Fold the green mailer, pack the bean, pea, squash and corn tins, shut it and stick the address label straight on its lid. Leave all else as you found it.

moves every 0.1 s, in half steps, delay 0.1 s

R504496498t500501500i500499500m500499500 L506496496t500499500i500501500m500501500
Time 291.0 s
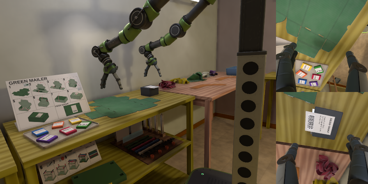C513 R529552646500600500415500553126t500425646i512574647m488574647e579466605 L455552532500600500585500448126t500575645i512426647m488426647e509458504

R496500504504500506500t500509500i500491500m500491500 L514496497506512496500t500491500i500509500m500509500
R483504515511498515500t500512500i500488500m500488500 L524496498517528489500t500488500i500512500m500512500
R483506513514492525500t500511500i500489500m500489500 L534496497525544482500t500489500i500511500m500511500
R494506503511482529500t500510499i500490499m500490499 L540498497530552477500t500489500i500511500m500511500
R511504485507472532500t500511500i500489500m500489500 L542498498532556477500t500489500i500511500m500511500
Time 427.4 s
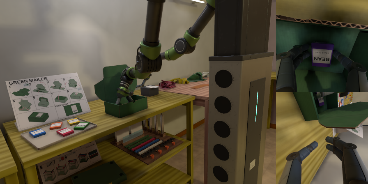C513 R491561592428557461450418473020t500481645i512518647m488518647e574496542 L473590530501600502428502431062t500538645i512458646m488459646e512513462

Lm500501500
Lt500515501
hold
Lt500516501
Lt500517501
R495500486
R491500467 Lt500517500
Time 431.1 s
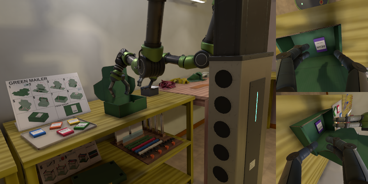C513 R504558555429559461448419472021t500481645i512518647m488519647e595517510 L466561522506600503411507456063t500540645i512460646m488460646e514517451

R572490566507500487500 L387486397500542502500i500499500m500499500
R546490542 L387496395500540504500
L387500395501540506500
R508498505 L389502395499540508500
L393508393499540508500
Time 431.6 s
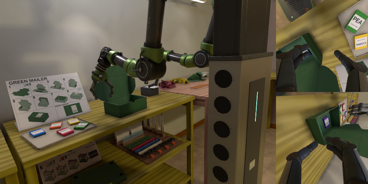C513 R515557566433564463444423469020t500481645i512518647m488519647e596516513 L444559502507600502402507483065t500542645i512460646m488460646e513519441

L398518388499540508500
L404530388501538508500
L408546389501538510500
L428548410501532510500
L455534442
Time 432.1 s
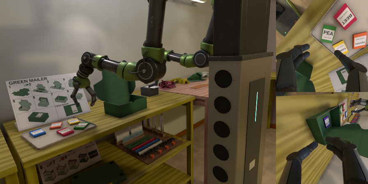C513 R515557566433564463444423469020t500481645i512518647m488519647e596516513 L423565480502600501401502510065t500542645i512460646m488460646e513519435

hold
hold
hold
hold
hold
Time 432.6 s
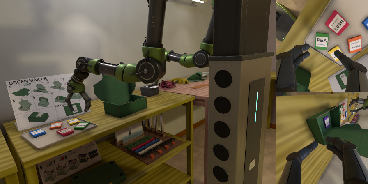C513 R515557566433564463444423469020t500481645i512518647m488519647e596516513 L419568475500600501401500516065t500542645i512460646m488460646e513519433

hold
R504498498
R506498499 L504498498
hold
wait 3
L500544502498500496500
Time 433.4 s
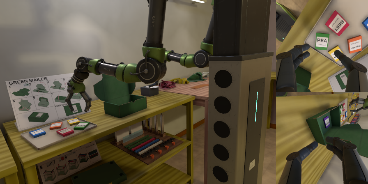C513 R516557566433564463444423469020t500481645i512518647m488519647e597516513 L419568475500600501401500516065t500542645i512460646m488460646e514519433

L500586502497502492500
L502608502
L502602502
L504582500500500498500
L504560500
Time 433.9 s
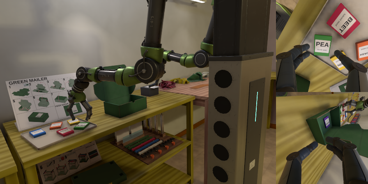C513 R515557566433564463444423469020t500481645i512518647m488519647e597516513 L419584475504600499402504517065t500542645i512460646m488460646e511519434

L502534498
L502516498
hold
hold
hold
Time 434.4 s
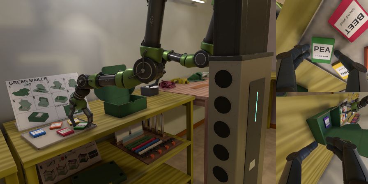C513 R516557566433564463444423469020t500481645i512518647m488519647e597516513 L419590475503600499402503517065t500541645i512460646m488460646e511519435

Lt500496500i500504500m500504500
Lt500488500i500512500m500512500
Lt500496500i500503500m500503500
Lt500491499i500505499m500505499
Lt500487498i500508499m500508499
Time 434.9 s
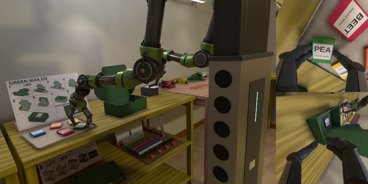C513 R516557566433564463444423469020t500481645i512518647m488519647e597516513 L419590476503600500401503517055t500537645i512465647m488465647e511519435

Lt500486498i500510499m500509499
Lt500486498i500511499m500510499
Lm500510498
hold
Li500510498m500510498
hold
L504504498
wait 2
L504480498
L506452499
L511408511500506500500
L524374524498514502500
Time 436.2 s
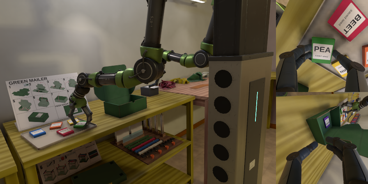C513 R515557566433564463444423469020t500481645i512518647m488519647e597516513 L419586476503600499402504517051t500535645i512467646m488467646e511519434

L542364543498520502500
L559372561498524502500
L579402584500526500500
L595436602502528498500
L608464613502530498500
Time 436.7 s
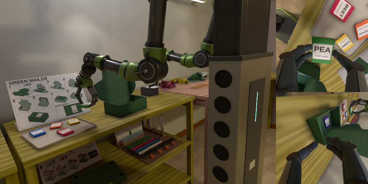C513 R516557566433564463444423469020t500481645i512518647m488519647e597516513 L431561489502600498406502533051t500535645i512467646m488467646e516520434

L614480617502530496500
L618488618504530496500
L618492618504530496500
L619496620504530498500
L614506617504530498500
